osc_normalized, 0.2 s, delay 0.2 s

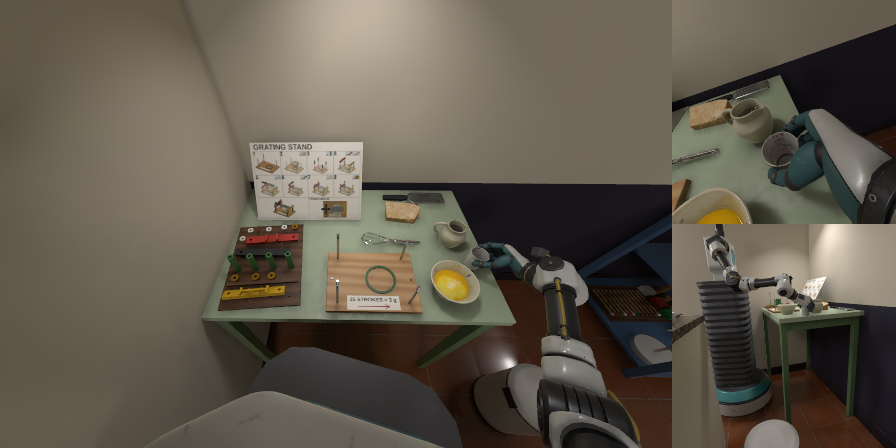R 583 -342 912, 19 74 -64, 96 -28 -5, 49, tips 15 14 124, 21 78 125, 5 78 126, -13 73 122, -28 90 109. Base. Head 14 49. Camera 67 14 1549, 64 17 -75, 25 -97 0

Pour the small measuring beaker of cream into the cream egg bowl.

[0.000, 0.000, 0.000, 0.000, 0.000, 0.000, -0.55, 0.000, -0.067, 0.001, 0.000, 0.074, 0.001, 0.000, 0.067, 0.000, 0.000, 0.092, 0.000, 0.000, 0.025, -0.013, 0.000, 0.000, 0.000, 0.000, 0.000]
